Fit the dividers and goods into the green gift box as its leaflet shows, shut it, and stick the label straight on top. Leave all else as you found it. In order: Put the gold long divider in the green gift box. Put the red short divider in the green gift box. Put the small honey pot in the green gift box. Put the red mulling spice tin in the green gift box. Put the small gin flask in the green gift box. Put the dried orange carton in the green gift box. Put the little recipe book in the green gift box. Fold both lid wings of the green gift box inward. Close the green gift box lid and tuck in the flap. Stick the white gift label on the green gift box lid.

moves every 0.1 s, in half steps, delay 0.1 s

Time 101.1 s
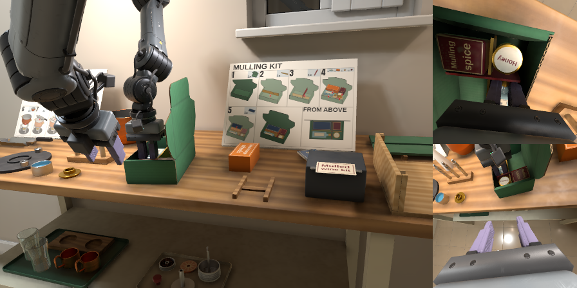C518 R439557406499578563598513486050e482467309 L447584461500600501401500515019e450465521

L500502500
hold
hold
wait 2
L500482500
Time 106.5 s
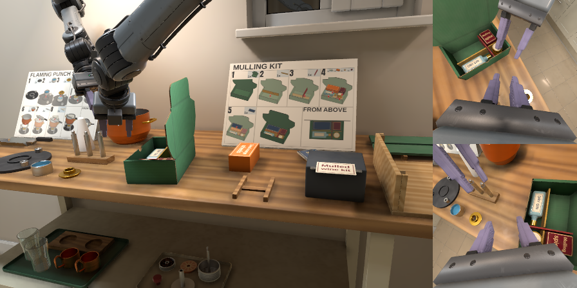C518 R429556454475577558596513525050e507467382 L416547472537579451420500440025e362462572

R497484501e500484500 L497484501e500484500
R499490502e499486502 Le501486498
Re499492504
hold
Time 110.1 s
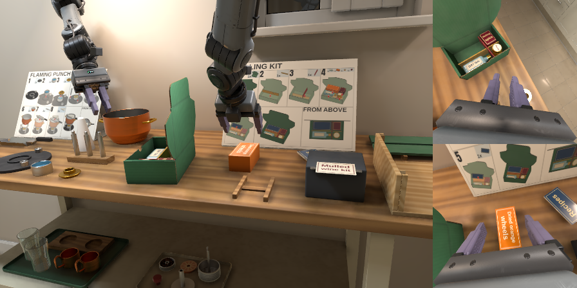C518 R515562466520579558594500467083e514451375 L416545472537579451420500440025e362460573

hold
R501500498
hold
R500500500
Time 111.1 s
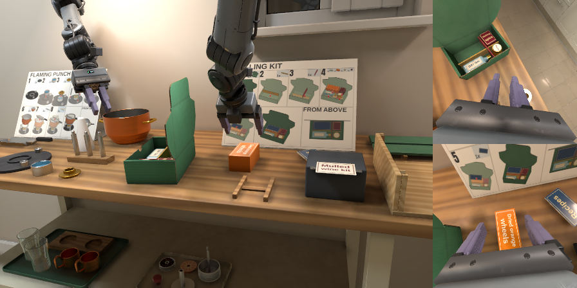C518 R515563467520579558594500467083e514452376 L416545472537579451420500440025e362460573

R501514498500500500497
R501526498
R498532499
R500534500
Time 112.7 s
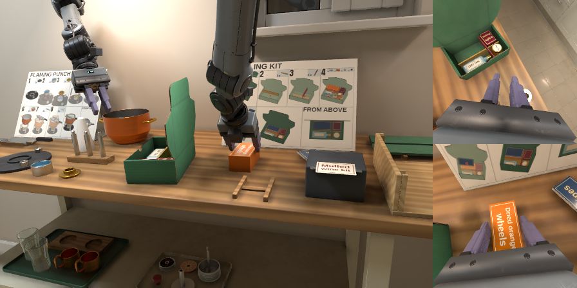C518 R515576466520579558594500467065e511460381 L416545472537579451420500440025e362460573

hold
R500500500500500500497
hold
R500500500500500500497
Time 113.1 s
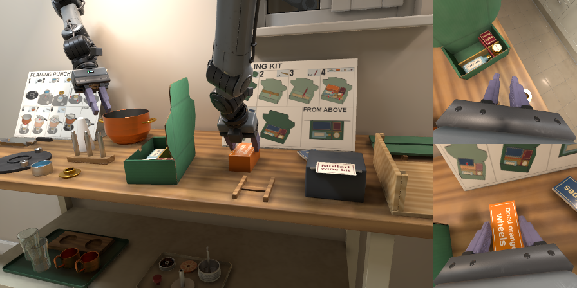C518 R515576466520579558594500467059e511460381 L416545472537579451420500440025e362460573

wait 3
R500484500e509486497
R500464500
R503446497
R497440491
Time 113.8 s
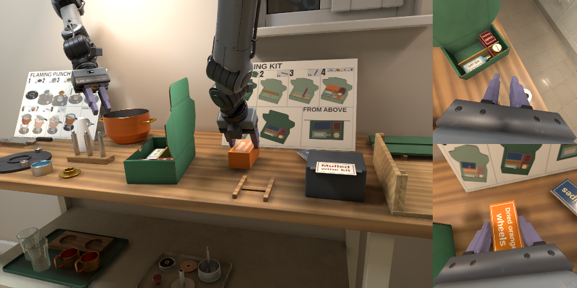C518 R515570466520579558594500467059e513455378 L416545472537579451420500440025e362460573

R487446470498500499500
R475456447497502501500
R466470425495502503500
R461480409495504503500
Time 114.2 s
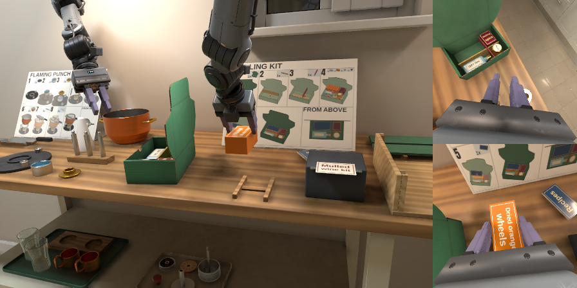C518 R512559458520580557594500466059e513445368 L416545472537579451420500440025e362460573

R458482404496504501500
R457482401493502502500
R458482404495502503500
R459484402495504503500
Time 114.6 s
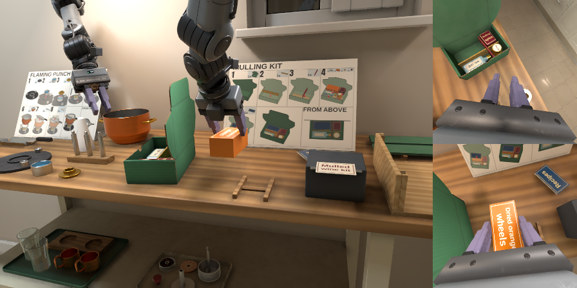C518 R502555436520583552593500464059e508436356 L416545472537579451420500440025e362460573

R455484403493504502500
R453484406493504502500
R443484411492506504500
R429486422492508506500
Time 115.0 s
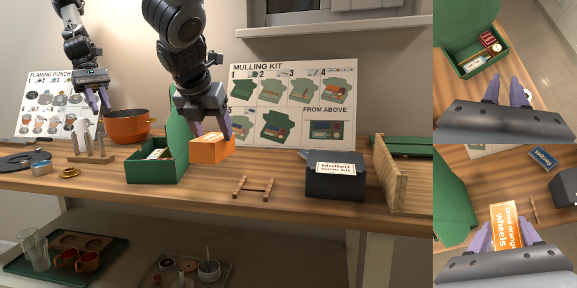C518 R492551415521586547592499461059e504427349 L416545472537579451420500440025e362460573

R415490440489510507500
R404494459487512506500
R396498482487514508500e494554511
R392502500488514511500e492572518
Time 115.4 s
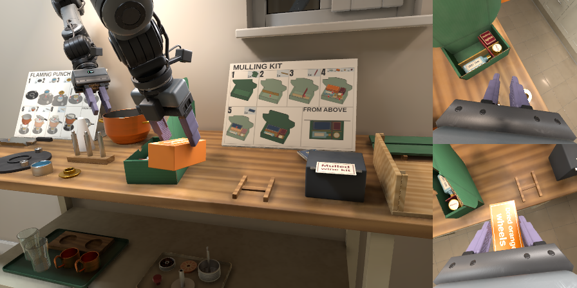C518 R473549403519591538588500453059e502433349 L416545472537579451420500440025e362460573

R398502523488512511500
R404502542487510508500
R428504569490506505500
R453504590
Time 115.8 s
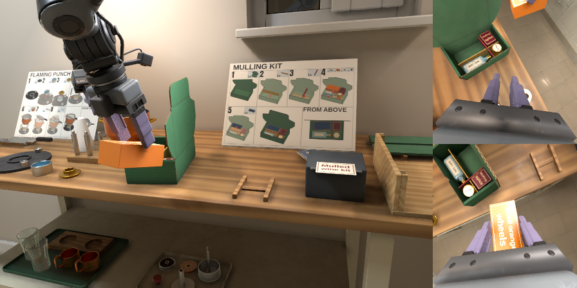C518 R451549409516595527584502446059e497453355 L416545472537579451420500440025e362460573

R479502601498498499500
R496502606501494496500e490568562
R509504611504490493500
R516506609507486492500
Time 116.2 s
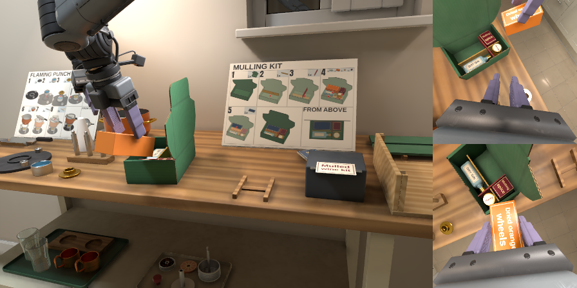C518 R447550432516595528585500448059e494469368 L416545472537579451420500440025e362460573

R523510601510482489500
R529512596514478484500
R532512593519472481500
R535514590522468480500
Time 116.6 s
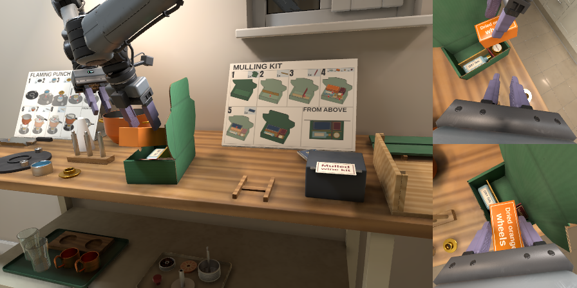C518 R452553455521590539592495462059e495474379 L416545472537579451420500440025e362460573

R535512579520470479500
R528510566516472482500
R521508549513478487500
R516506533509486492500
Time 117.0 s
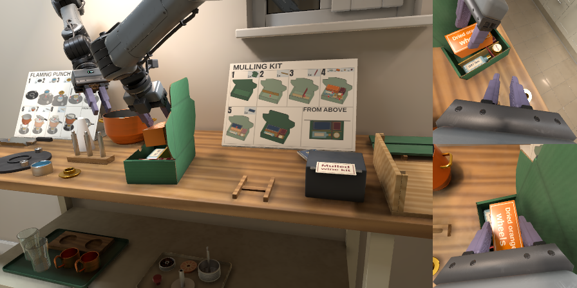C518 R459556471523580555597485481059e499475385 L416545472537579451420500440025e362460573

R507502517506494496500
R503500505503498499500
hold
hold
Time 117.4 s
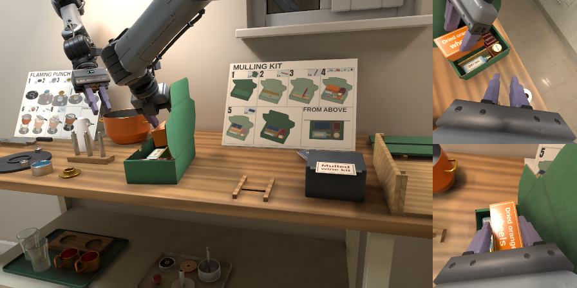C518 R461556474523578559597483485059e499474385 L416545472537579451420500440025e362460573

R510510495502500501500
R517522493504500499500e508494501
R515530494
R507534498
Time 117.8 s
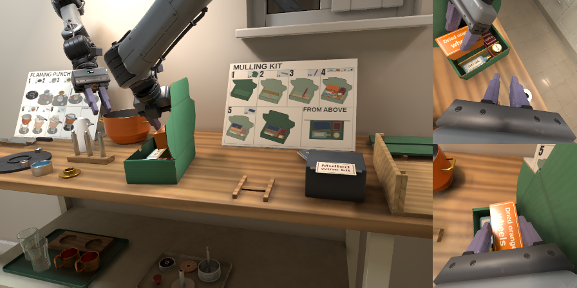C518 R463559473523576560597483485059e500474386 L416545472537579451420500440025e362460573

R501534496
R499532496
R497530495
R498526493
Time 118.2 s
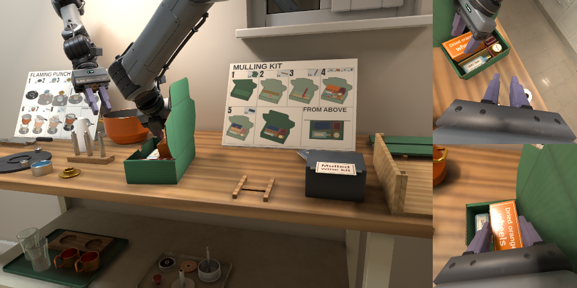C518 R463567473523576560597483485059e498476387 L416545472537579451420500440025e362460573

R499524496
R501522498500500500509
R498512499
R498504499
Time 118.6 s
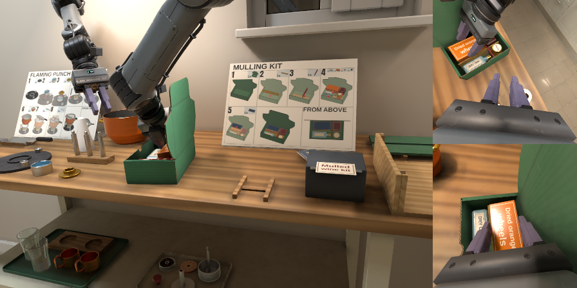C518 R463572472523576561597483485059e496478388 L416545472537579451420500440025e362460573

hold
hold
hold
hold
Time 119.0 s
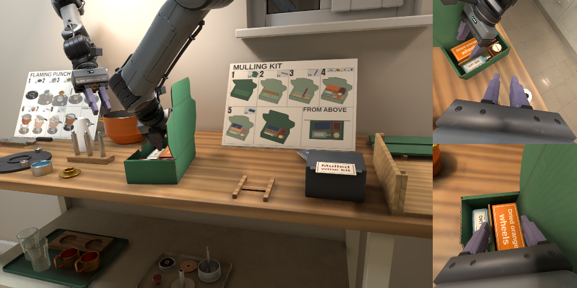C518 R463572472523576561597483485068e496478388 L416545472537579451420500440025e362460573

hold
hold
hold
hold
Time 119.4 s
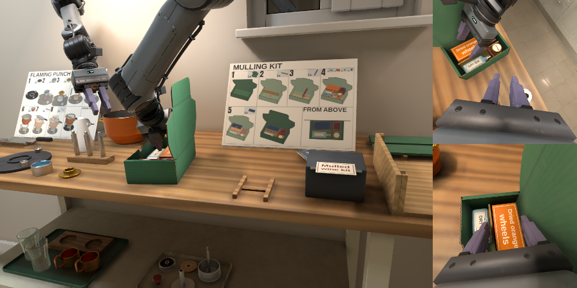C518 R463572472523576561597483485068e496478388 L416545472537579451420500440025e362460573

hold
hold
hold
R500482500
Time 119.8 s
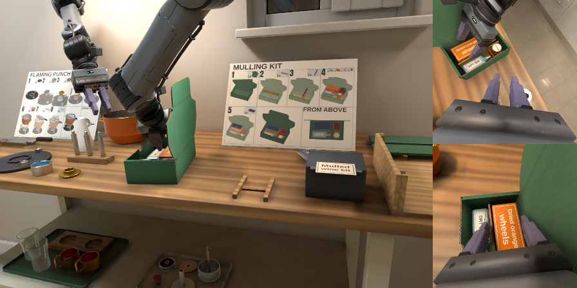C518 R463572472523576561597483485068e496478388 L416545472537579451420500440025e362460573

R496462501
R489448503
R483442501
R473438485501500504500
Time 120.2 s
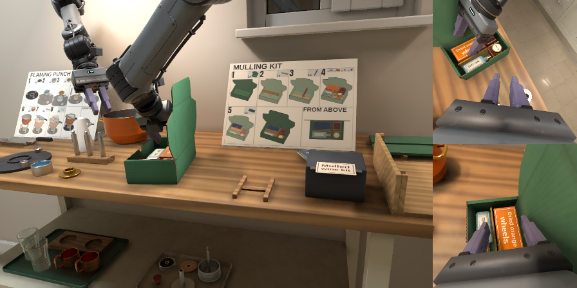C518 R462563472523576561597483485068e498475385 L416545472537579451420500440025e362460573

R465436465502500507500
R462442437501500511500
R462446418502500513500e508460439
R468450405504500514500e510448434
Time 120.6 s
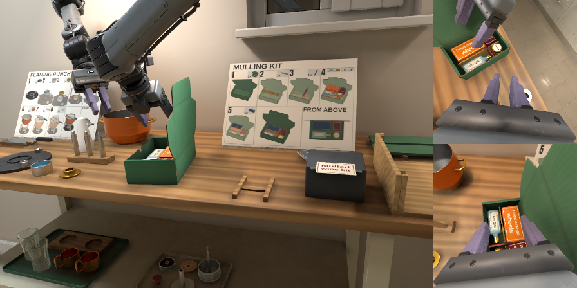C518 R454550462517578561598490485068e499469375 L416545472537579451420500440025e362460573

R476452401504498512500e509438429
R489454399503498509500
R501456397502496507500
R510460396e502396425
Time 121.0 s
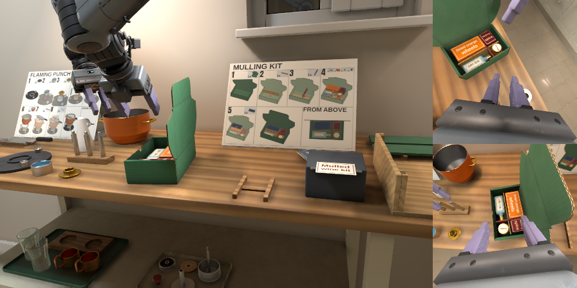C518 R450539440510577562599498486068e502452359 L416545472537579451420500440025e362460573

R520464397502494501513
R539470408502492501500
R564478422501492498500
R588492451499492496500
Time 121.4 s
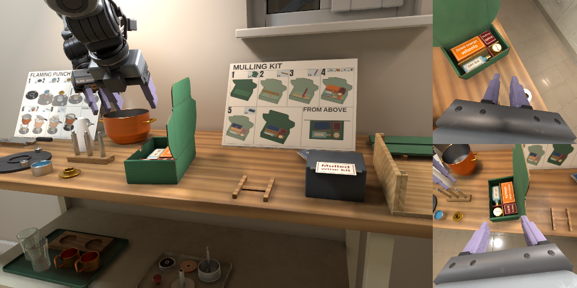C518 R457531419507577563600499491076e502426347 L416545472537579451420500440025e362460573

R602506479499492496500
R608516500499492496500
R608522513499492496500
R607526521499492496500
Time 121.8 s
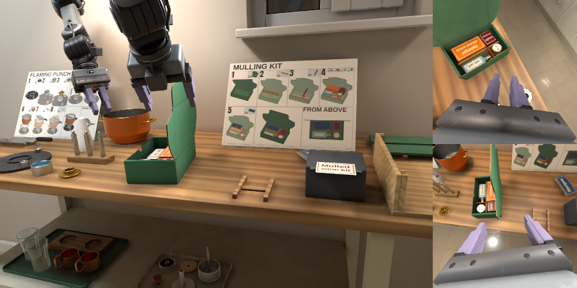C518 R480533415506577564600495497081e501414345 L416545472537579451420500440025e362460573

R607526527499492496500
R602530534499494496500
R599534539499494497500
R595536544499494497500
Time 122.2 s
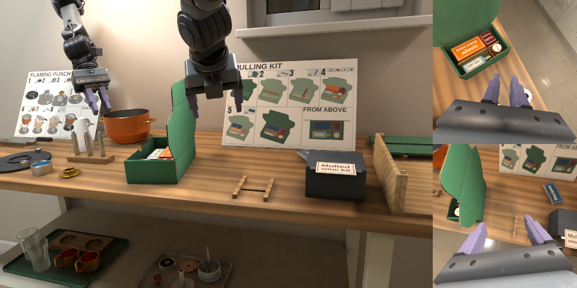C518 R503540422505577564600492502081e504418347 L416545472537579451420500440025e362460573

R594536548499494497500
R587540554500494500500
R584542558499496502500
R582544559497496501500
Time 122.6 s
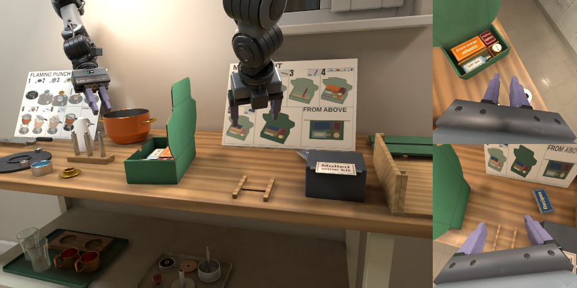C518 R523549433502577564599492507081e510430356 L416545472537579451420500440025e362460573

R582544559497496501500e532554563
R583542560499496502500
R583542560500494500500
R580542558500494500500
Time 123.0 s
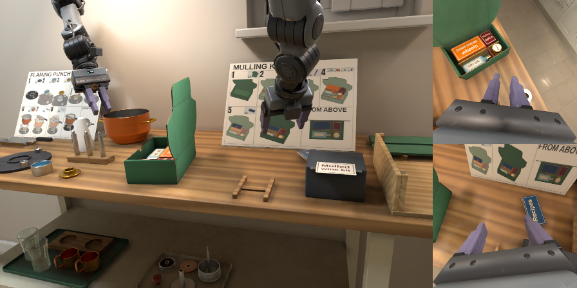C518 R542558447498577564599494511081e516442371 L416545472537579451420500440025e362460573

R578540556499496502500
R570536549
R558530541498498499500
R541522529498498499500
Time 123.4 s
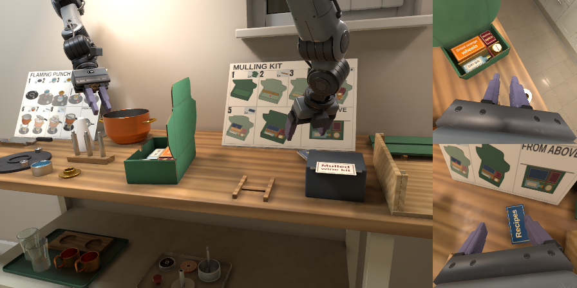C518 R557567458495577564599495514081e519453390 L416545472537579451420500440025e362460573

R530514518
R515508507500500500500
R506504502
hold
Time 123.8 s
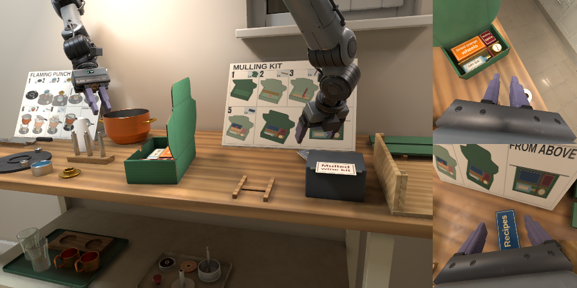C518 R563569462494577563599495515081e518456397 L416545472537579451420500440025e362460573

hold
hold
hold
R502512501497500501496
R502524501496502505500
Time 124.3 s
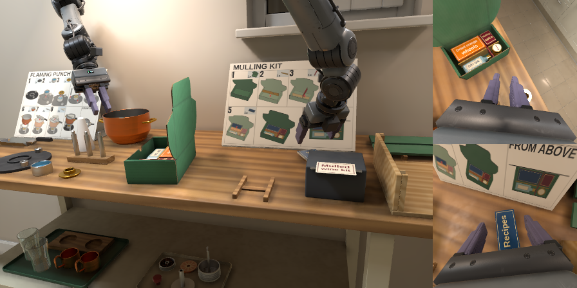C518 R563570462494577563599495515081e518457398 L416545472537579451420500440025e362460573

R501534503496502505500
R504536501496502505500
R504534501499502504496
R502530501
